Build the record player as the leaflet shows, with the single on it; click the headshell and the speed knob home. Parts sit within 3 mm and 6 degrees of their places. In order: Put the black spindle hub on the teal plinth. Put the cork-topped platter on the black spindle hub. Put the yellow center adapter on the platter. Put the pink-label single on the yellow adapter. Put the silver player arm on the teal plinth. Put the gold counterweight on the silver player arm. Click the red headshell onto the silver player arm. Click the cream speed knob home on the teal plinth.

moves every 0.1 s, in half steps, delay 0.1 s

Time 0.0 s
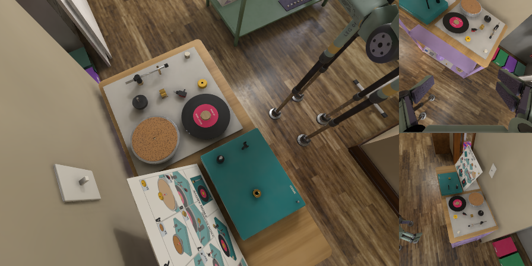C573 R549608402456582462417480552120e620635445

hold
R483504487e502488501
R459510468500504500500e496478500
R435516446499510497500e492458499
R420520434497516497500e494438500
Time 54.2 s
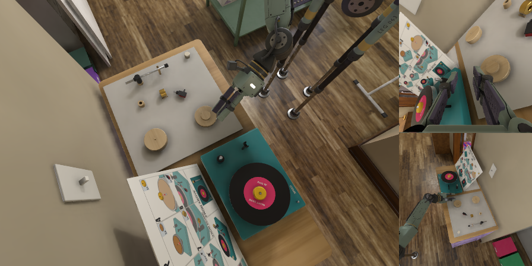C573 R507645315438557446483558580036e556585434

R401490554561478510503e497504496
R403492555562474506500e480532494
R403496555560472502500e468554488
R403498555552474500500e463572485
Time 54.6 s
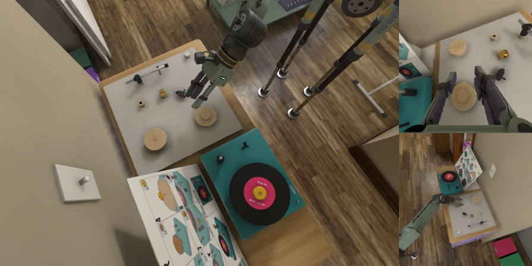C573 R487643326443574464466519592039e553590433

R402502557540478501505e466576484
R401506558527486501500e477558488
R401506558512494502500e485536490
R399508557505498503500e490528490
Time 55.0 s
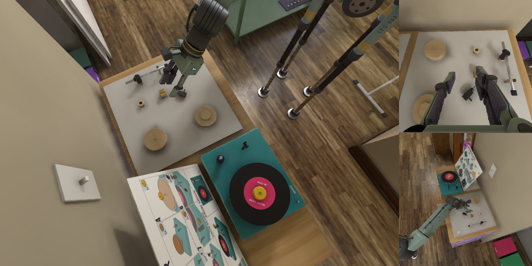C573 R469644336447581473456501590044e549601430

R400512556e490528488
R405516556e487530482
R408516553e489528478
R421514546
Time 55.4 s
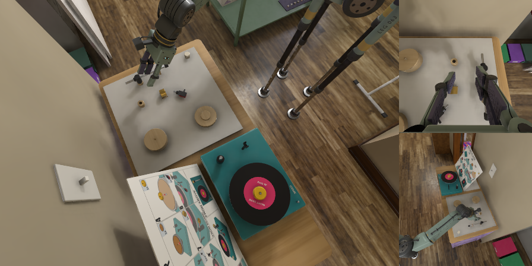C573 R449647348448581474455500589044e546607427

R437512537
R464506521
hold
hold
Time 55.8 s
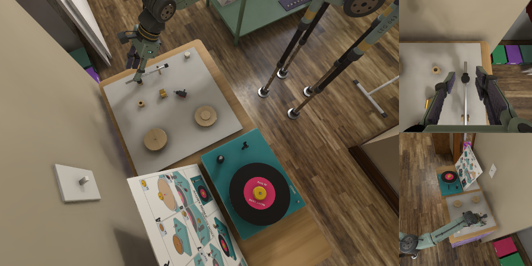C573 R438649355447581473455500589044e544612422

R500498500
hold
hold
R500516500500500500496
R500532500
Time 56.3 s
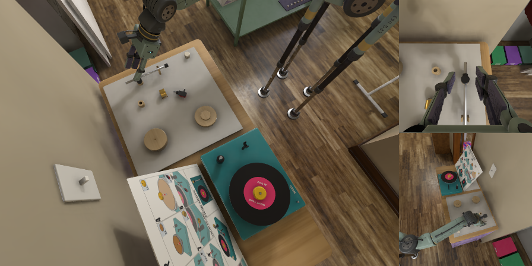C573 R438649355447580474456500590044e544612423

R500542500
R501540498
R503532499
R500526500e502508505
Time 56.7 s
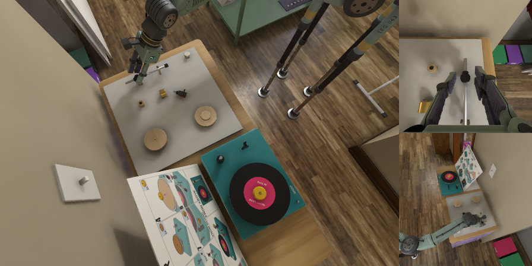C573 R439657354447580474456500590040e544617424

Re500500500
R500504500
hold
R500500500500500500460
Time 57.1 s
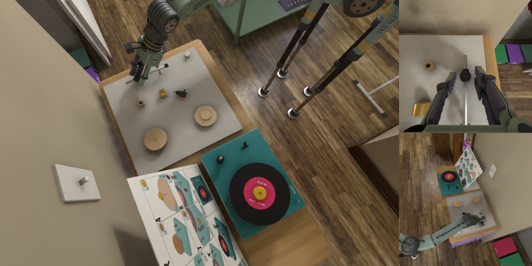C573 R439659354447580474456500590040e544617424

hold
hold
hold
hold
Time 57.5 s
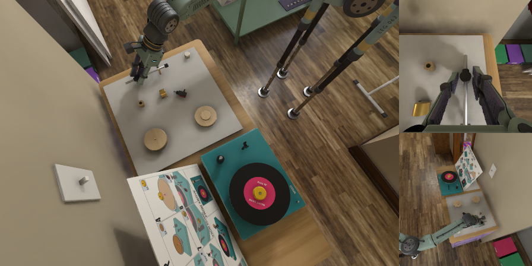C573 R439659354447580474456500590022e544617424

hold
hold
hold
hold
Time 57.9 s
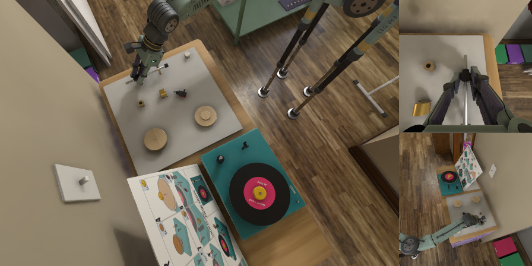C573 R439659354447580474456500590021e544617424

hold
R500490500
R502476501
R502462501
R504456497
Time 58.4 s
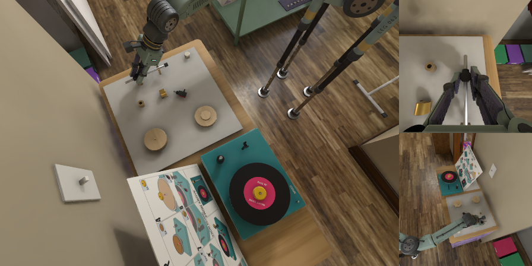C573 R439656355447580474456500590021e544615424

R524462476
R547474455e506472506
R566484435e506470506
R575482427e505470498
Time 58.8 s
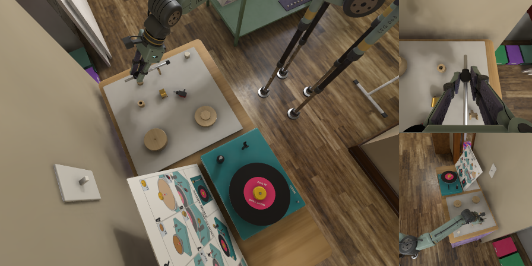C573 R445650348446580474456500590021e545610425

R583480420e504468488
R584478418
R583480420
R583480417e503476470
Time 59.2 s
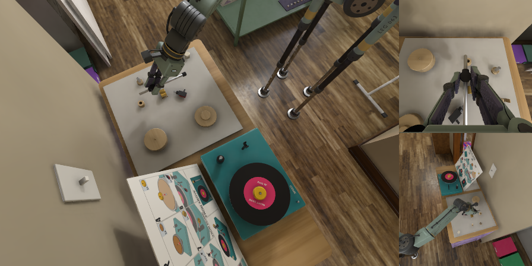C573 R459646334446580474456500590021e546605423

R582480419e504472463
R582478419e505470457
R580480422e506474455
R581480421
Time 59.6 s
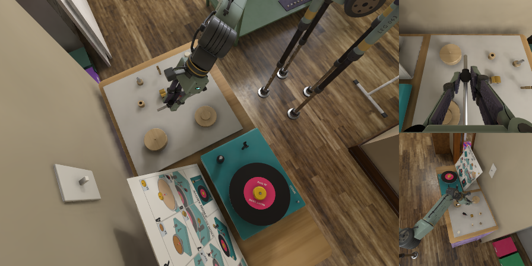C573 R476642317446580474456500590021e547599416

R581480421e499502447
R581480421
R579482424
R574482429
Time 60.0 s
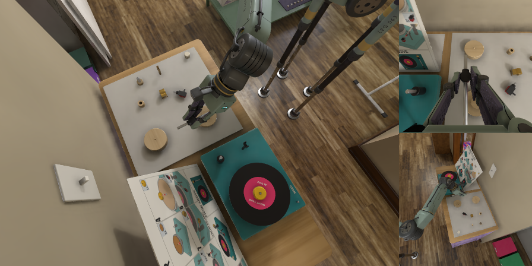C573 R495637299446580474456500590021e547597402

R563484441
R544488456
R524494476
hold
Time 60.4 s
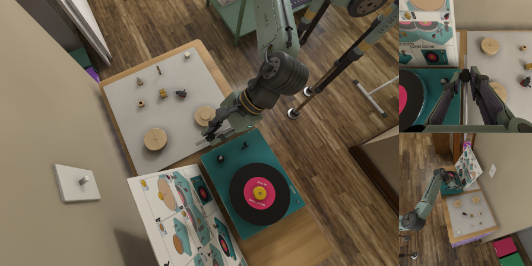C573 R507634288446580474456500590021e549596393

R500500500
hold
R502500496
R510504481
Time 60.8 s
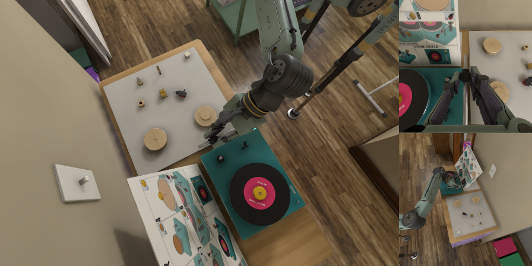C573 R507634287447580474456500590021e549596393

R518508462
R524512451
R523512453498500499500
R517512468
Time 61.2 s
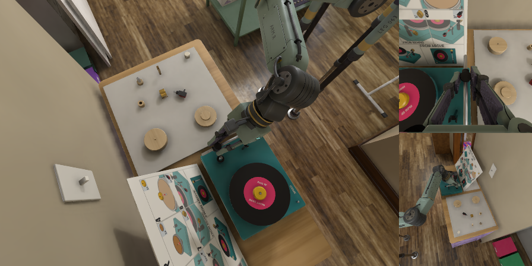C573 R510636281447580474456500590021e550597386

R508514484
R503512495500500500500
hold
hold
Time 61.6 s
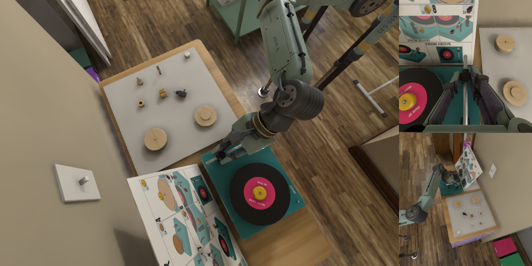C573 R512639276447581473456501590021e550599382

hold
R500502500
R500506500
R500510500
R500512500
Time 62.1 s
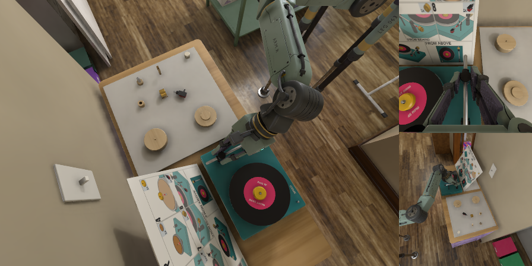C573 R512639276447581473456501590021e550599382

R500512500
R500512500
R500510500
R500510500
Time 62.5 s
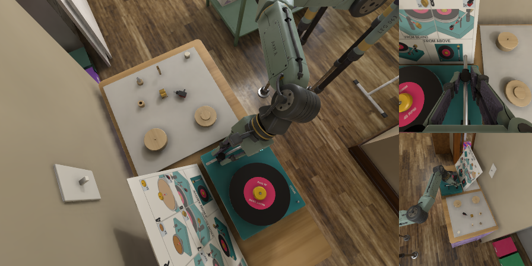C573 R512642276447581473456501590021e550601383

R500510500
R499512502
R499512502
R500512500
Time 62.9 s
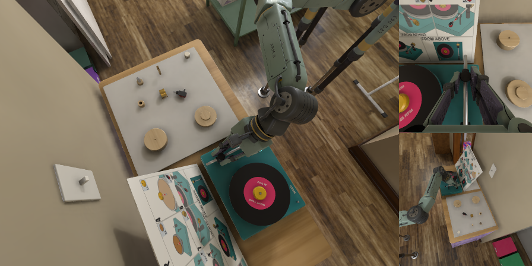C573 R512644276447581473456501590021e549602383

R500510500
hold
hold
R500502500501500498514
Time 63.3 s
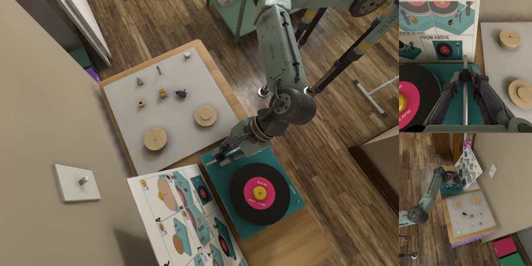C573 R512645276447580473456501590021e549603383

hold
R500502500500500500500
hold
hold
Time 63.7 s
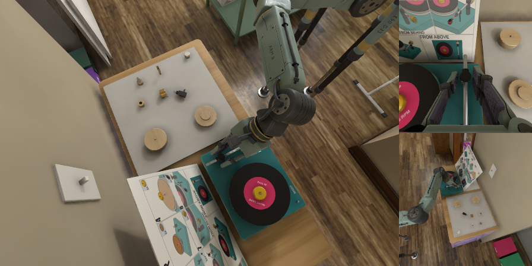C573 R512646276447581473456500590035e549603383

hold
R500492500
R500480500
R507466508
R521456525
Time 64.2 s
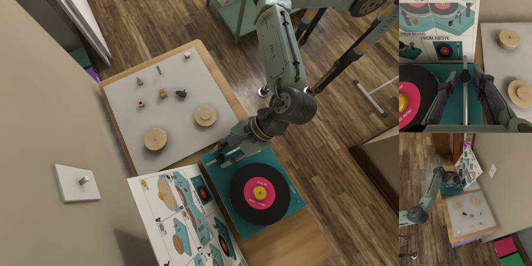C573 R512643276447581473456501590035e549601383

R509462548501500498503e497474544
R475478568502500496500e492482562
R443500578503500495505e487500568
R428510580505500491500e486510565
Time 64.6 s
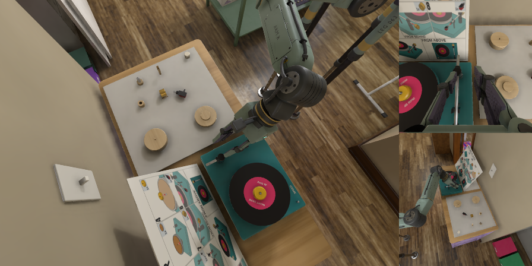C573 R511637287448581474456500590039e548598395

R425514578505500491500e488514557
R426514576505500491500e490516549
R425516578505500491504e492518545
R425514578505500491500e494516542
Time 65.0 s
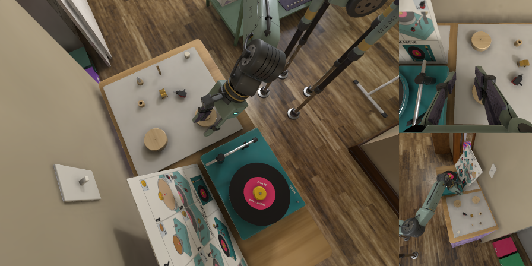C573 R498639301453585476455500590040e546600403

R426516576505500491503e495516536
R426516576506500492500e496518529
R427520574e497516528
R426524576
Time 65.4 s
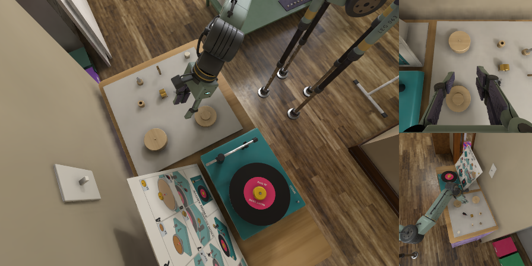C573 R482642317458588479455500589046e545604411

R428528575500500500500
R432532573
R439532563e499522527
R449530552e498516517
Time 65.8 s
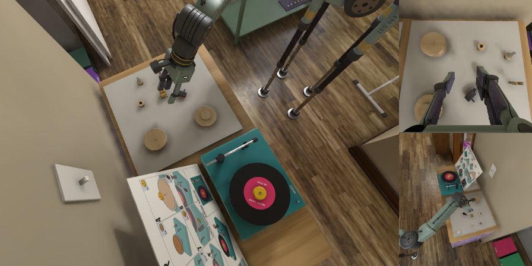C573 R466649334460589479455500589046e544610419

R468520535
R484510517
hold
hold
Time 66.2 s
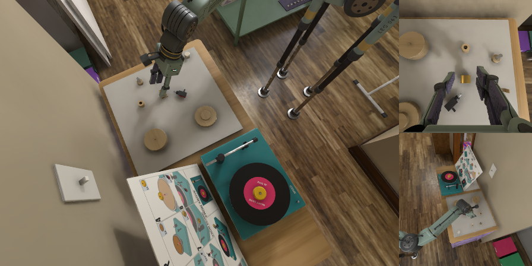C573 R460653341459589479455500589046e544612421

hold
R503516499500502500497
R502532501
R500542500
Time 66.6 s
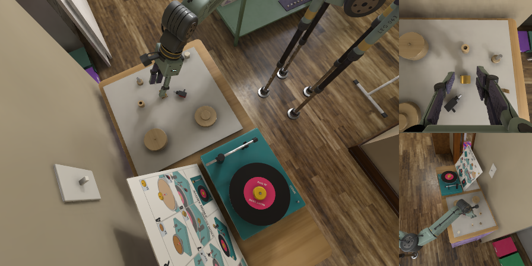C573 R461654340459589480456500590045e544614421

R500536500
R500530500
R500522500
R500512500
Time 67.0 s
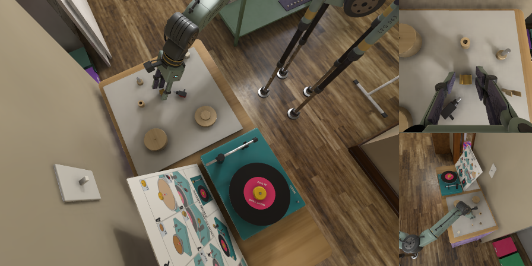C573 R460662340459589480456500590043e543617422

hold
hold
R500500500500500500460
R500500500500500500460
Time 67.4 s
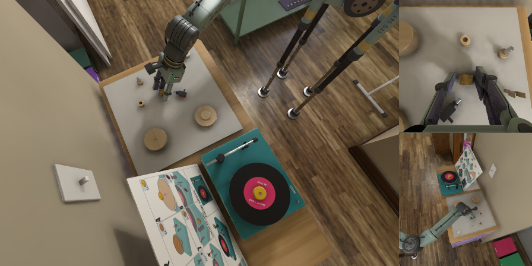C573 R460663340459589480456500590042e543617422

R500500500500500500460
R500500500500500500464
hold
hold
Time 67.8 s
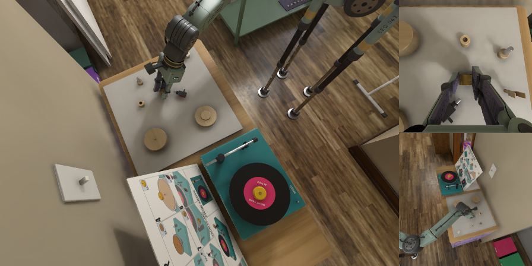C573 R460663341459589480456500590027e543617422

hold
hold
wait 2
R500488500
R503476495e501482494
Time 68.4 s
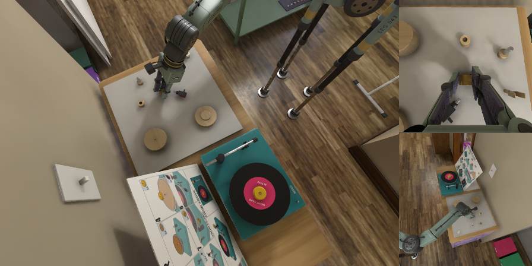C573 R460663341459589480456500590027e543617422

R515470472e500476482
R526474446
R538472420
R542466409
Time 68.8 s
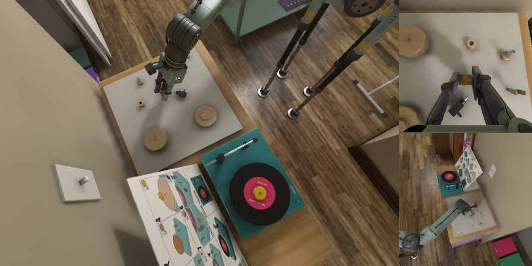C573 R463658335459589480456500590027e543614418

R545462404e502474428
R545460402e506472424
R542462404e509478423
R545464404e512482418
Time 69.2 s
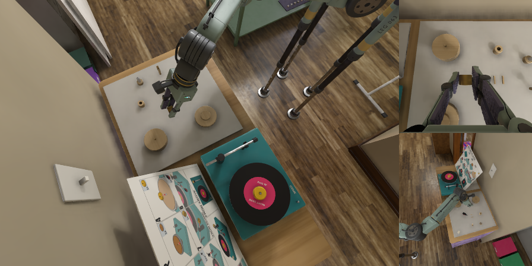C573 R473649313459589480456500590027e544608400

R546468400e517484416
R548474401499498502500e520486416
R550484402e524488413
R554488399
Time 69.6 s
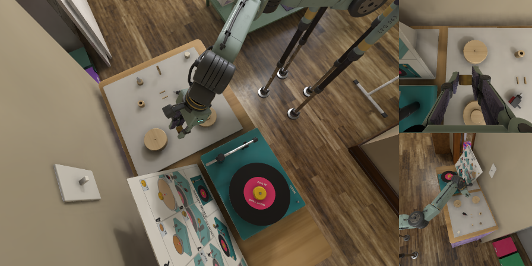C573 R482644293459589480455500589027e548605382

R554494402
R551502412
R543506428500500500500
R534506445
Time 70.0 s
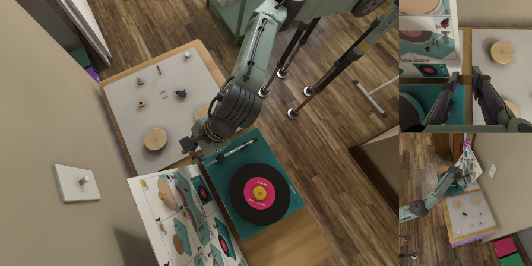C573 R492643276459589480455500589027e554606369

R518502471
hold
hold
hold
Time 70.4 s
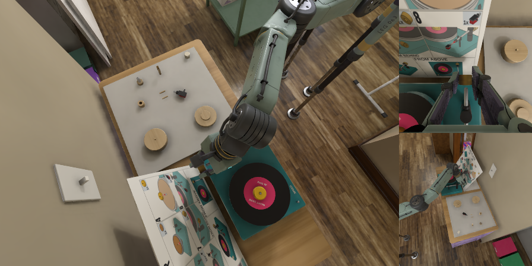C573 R496644268459589480455500589027e558607362

hold
R505498503
R509498505
R509498505
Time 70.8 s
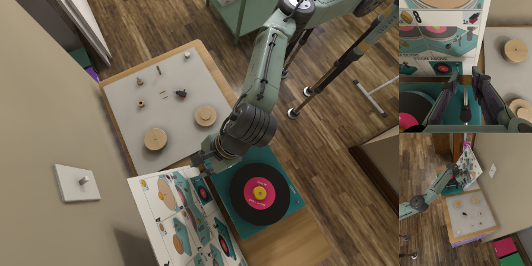C573 R497644268459589480455500589027e557607362

R508498506e495490513
R511498506
R511498506
R511500506
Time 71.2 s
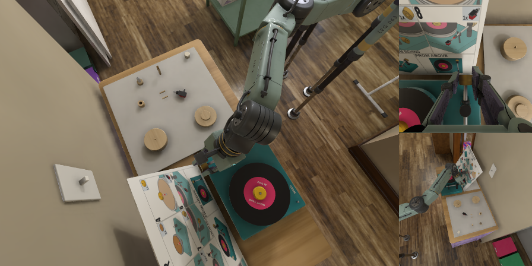C573 R499643270459589479455500589027e556605365

R508500506
R509500505
R512500504
R511500506
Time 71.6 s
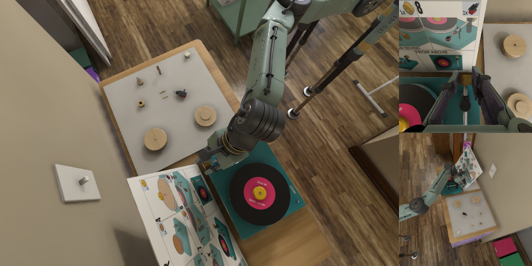C573 R501643270459589479455500589027e555605367

R508500506
R508500506
R512500504
R512498504
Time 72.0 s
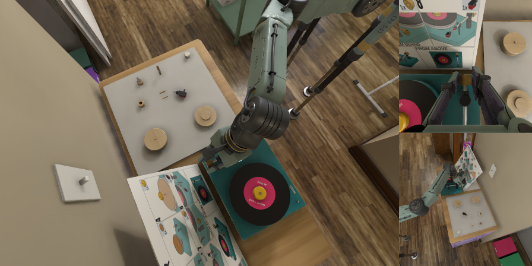C573 R503644272459589479455500589027e554605369

R511498506
R509500505
R509500505
hold
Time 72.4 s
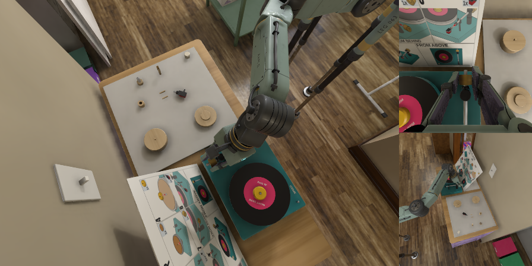C573 R505643272459589479455500589027e553604371

hold
hold
R502500501500500500514
hold
